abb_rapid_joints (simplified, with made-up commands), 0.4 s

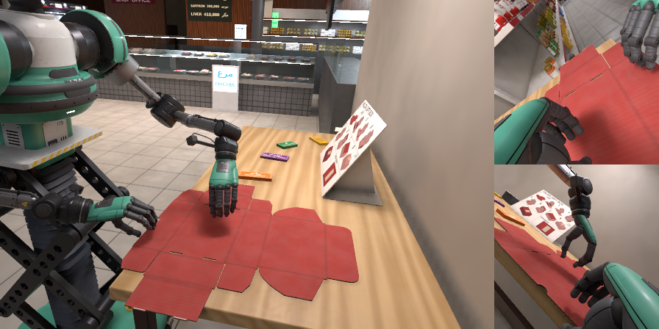R joints -47 10 -19 122 -24 3 15, 283 -50 17, 56 24 -79, 73 31 61, 36, tips 15 21 124, 21 72 125, 4 73 125, -12 73 122, -28 75 109. L joints 36 30 -46 91 71 -66 -49, 457 41 45, 2 -5 -100, -13 99 -5, 31, tips 15 -24 124, 21 -70 126, 4 -70 125, -12 -71 122, -27 -73 109. Torso joints 302. Base. Camera 649 -660 487, -15 91 -39, 98 18 4
T_ROB_R: MoveAbsJ [-46.5,9.6,-18.9,122.4,-23.7,2.8,14.6], v10, fine, tool0;
T_ROB_R: g_MoveTo 36.2;
T_ROB_R: Set_thumb [15.3,21.2,124.2];
T_ROB_R: Set_index [21.0,72.1,125.4];
T_ROB_R: Set_middle [4.1,72.8,125.0];
T_ROB_R: Set_ring [-12.5,73.1,121.7];
T_ROB_R: Set_little [-27.6,74.7,109.2];
T_ROB_L: MoveAbsJ [35.8,29.9,-45.7,91.1,71.1,-65.6,-48.6], v10, fine, tool0;
T_ROB_L: g_MoveTo 31.2;
T_ROB_L: Set_thumb [15.2,-23.8,124.3];
T_ROB_L: Set_index [21.0,-70.1,125.9];
T_ROB_L: Set_middle [4.1,-70.0,125.2];
T_ROB_L: Set_ring [-12.5,-70.8,121.7];
T_ROB_L: Set_little [-27.4,-72.6,109.1];
Set_torso [301.6];
Set_base [0.0,0.0,0.0];

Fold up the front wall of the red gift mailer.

T_ROB_R: MoveAbsJ [-46.0,9.1,-18.6,120.1,-23.6,4.3,14.5], v30, fine, tool0;
T_ROB_R: g_MoveTo 35.8;
T_ROB_R: Set_thumb [15.4,21.1,124.2];
T_ROB_R: Set_ring [-12.4,72.7,121.7];
T_ROB_R: Set_little [-27.6,74.6,109.1];
T_ROB_L: MoveAbsJ [34.7,27.8,-46.9,85.7,71.1,-63.3,-53.5], v80, fine, tool0;
T_ROB_L: Set_middle [4.1,-69.5,125.3];
T_ROB_L: Set_little [-27.4,-72.4,109.1];
